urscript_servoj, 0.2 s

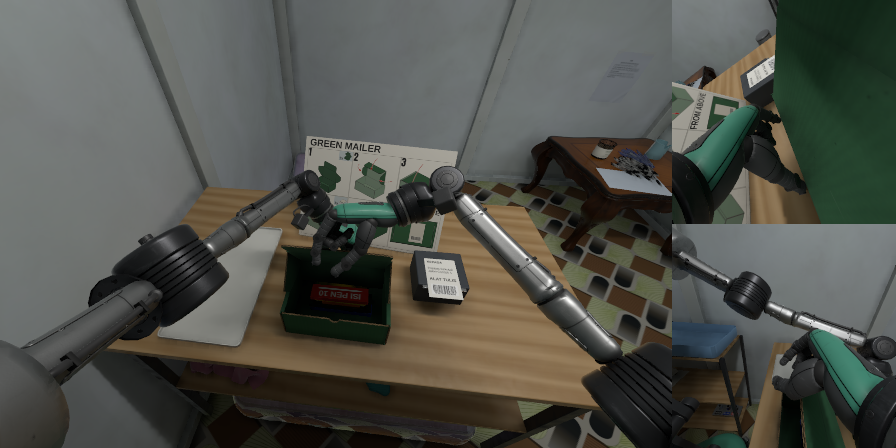R joints 44 22 -43 89 105 -76 -27, 386 61 276, -54 42 -73, 23 91 35, 10, tips 15 29 124, 15 64 125, 7 44 74, -10 40 66, -22 39 59. L joints 61 7 -52 32 83 -78 -76, 545 52 84, -16 5 -99, 1 100 4, 72, tips 15 12 123, 15 -106 124, 6 -43 74, -10 -40 66, -22 -39 59. Torso joints 335. Base. Head 7 41. Camera 104 10 636, 72 9 -69, 12 -99 -1
servoj([0.7640, 0.3783, -0.7523, 1.5529, 1.8351, -1.3307, -0.4674]) # right
rq_move(229) # right
set_thumb([0.015, 0.029, 0.124]) # right
set_index([0.015, 0.064, 0.125]) # right
set_middle([0.007, 0.044, 0.074]) # right
set_ring([-0.010, 0.040, 0.066]) # right
set_little([-0.022, 0.039, 0.059]) # right
servoj([1.0673, 0.1142, -0.9119, 0.5597, 1.4400, -1.3567, -1.3213]) # left
rq_move(64) # left
set_thumb([0.015, 0.012, 0.123]) # left
set_index([0.015, -0.106, 0.124]) # left
set_middle([0.006, -0.043, 0.074]) # left
set_ring([-0.010, -0.040, 0.066]) # left
set_little([-0.022, -0.039, 0.059]) # left
set_torso([0.335])
set_base([0.000, 0.000, 0.0000])
set_head([0.1223, 0.7143])

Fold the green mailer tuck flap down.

servoj([0.6975, 0.4311, -0.7567, 1.6845, 1.7464, -1.2506, -0.5465]) # right
set_index([0.015, 0.064, 0.126]) # right
set_ring([-0.010, 0.040, 0.067]) # right
set_little([-0.021, 0.039, 0.059]) # right
servoj([1.0641, 0.1174, -0.9129, 0.5662, 1.4380, -1.3545, -1.3188]) # left
rq_move(65) # left
set_middle([0.006, -0.043, 0.075]) # left
set_ring([-0.010, -0.041, 0.065]) # left
set_little([-0.021, -0.039, 0.059]) # left
set_base([0.000, 0.000, 0.0001])
